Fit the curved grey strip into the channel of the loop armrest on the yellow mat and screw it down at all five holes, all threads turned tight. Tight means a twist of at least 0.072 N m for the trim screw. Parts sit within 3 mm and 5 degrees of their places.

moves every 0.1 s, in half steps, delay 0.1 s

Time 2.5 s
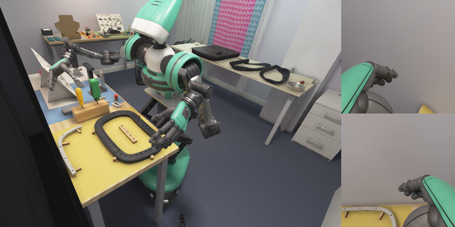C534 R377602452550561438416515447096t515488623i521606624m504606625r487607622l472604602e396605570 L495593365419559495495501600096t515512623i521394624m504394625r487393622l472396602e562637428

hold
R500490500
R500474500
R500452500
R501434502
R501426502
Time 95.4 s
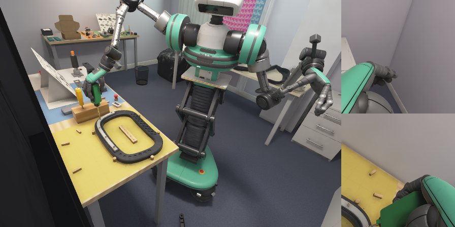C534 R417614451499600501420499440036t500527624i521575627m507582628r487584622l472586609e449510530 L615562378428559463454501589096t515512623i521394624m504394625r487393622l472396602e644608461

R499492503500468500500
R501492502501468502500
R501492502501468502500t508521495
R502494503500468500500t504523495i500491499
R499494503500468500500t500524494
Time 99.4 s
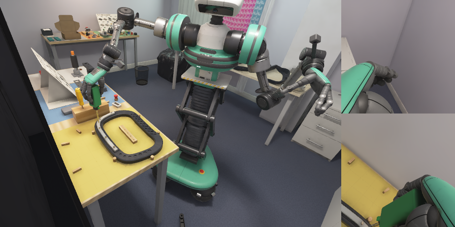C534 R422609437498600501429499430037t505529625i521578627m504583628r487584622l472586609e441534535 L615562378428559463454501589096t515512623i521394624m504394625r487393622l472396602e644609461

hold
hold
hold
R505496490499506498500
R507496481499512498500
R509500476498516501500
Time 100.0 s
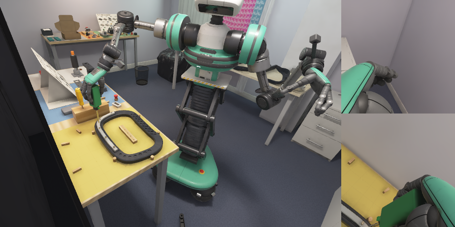C534 R422609436499600500428499431037t505529625i521578627m504583628r487584622l472586609e440538536 L615562378428559463454501589096t515512623i521394624m504394625r487393622l472396602e644609461

R507504481499514503500e501484464
R504504488
R501500497500504500500
hold
R501498502500500500500
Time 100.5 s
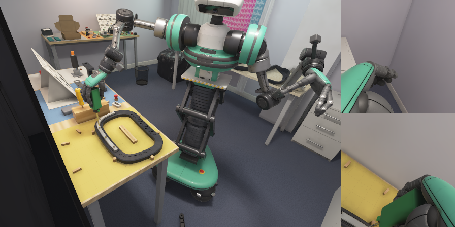C534 R424610432498600500422499438037t505529625i521578627m504583628r487584622l472586609e440536529 L615562378428559463454501589096t515512623i521394624m504394625r487393622l472396602e644609461

hold
R500500500
R499506503
R499510503e501494494
R501510502e501492494
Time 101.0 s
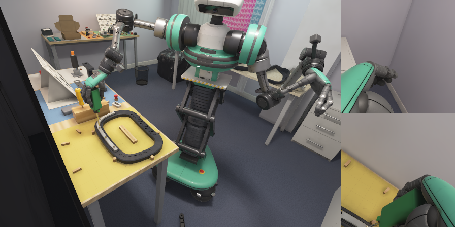C534 R423611432498600500422499438037t505529625i521578627m504583628r487584622l472586609e440536529 L615562378428559463454501589096t515512623i521394624m504394625r487393622l472396602e644609461

R500506500e502488492
R500506500e501492494
R500506500e502490492
R501510502e502490492
R501514502e502490492
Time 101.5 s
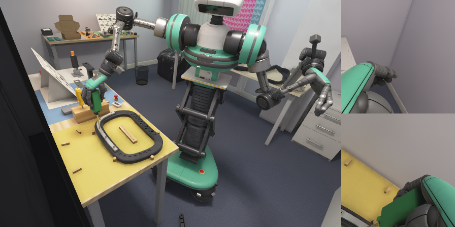C534 R423613432498600500422498438037t504529625i521578627m504583628r487584622l472586609e441534528 L615562378428559463454501589096t515512623i521394624m504394625r487393622l472396602e644609461

R499518503e502492492
R498522504e502496487
Re501498490
hold
Re502494492
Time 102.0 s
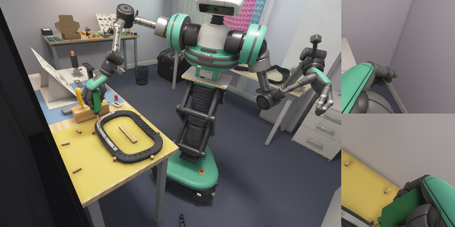C534 R424614432498600499422498438036t503529625i521577627m504583628r487585622l472586609e441531526 L616562378428559463454501589096t515512623i521394624m504394625r487393622l472396602e644608461

hold
R498520504e504488491
Re502494492
hold
hold
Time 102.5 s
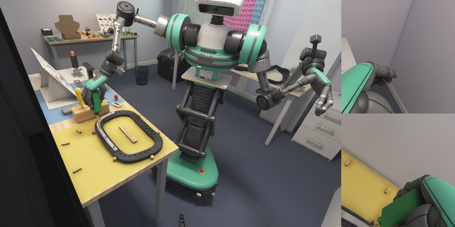C534 R424614432498600499422498437036t503529625i521577627m504583628r487585622l472586609e442528524 L615562378428559463454501589096t515512623i521394624m504394625r487393622l472396602e644609461

R496520505
hold
R498520504
hold
hold
